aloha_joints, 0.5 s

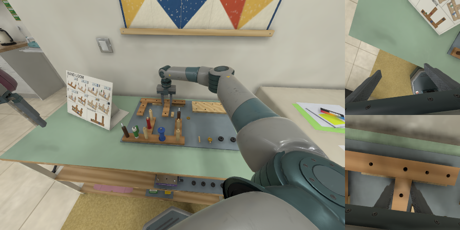R joints 88 33 -100 61 -86 79 -121, 757 -327 29, 0 0 -100, -54 -84 0, 45. L joints 108 49 -95 91 102 -98 43, 631 336 251, 0 0 -100, 0 -100 0, 128. Torso joints 653. Base. Head -28 43. Camera 126 -38 583, 64 -34 -69, -47 -88 0
[1.879, 0.849, -1.661, 1.594, 1.778, -1.707, 0.751, 1.00, 1.530, 0.585, -1.739, 1.057, -1.503, 1.385, -2.105, 0.35, 0.653, 0.000, 0.000, 0.000, -0.488, 0.756]

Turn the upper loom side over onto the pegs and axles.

[1.881, 0.849, -1.661, 1.595, 1.779, -1.708, 0.752, 1.00, 1.602, 0.601, -1.723, 1.090, -1.483, 1.460, -2.091, 0.27, 0.652, 0.000, 0.000, 0.000, -0.487, 0.756]
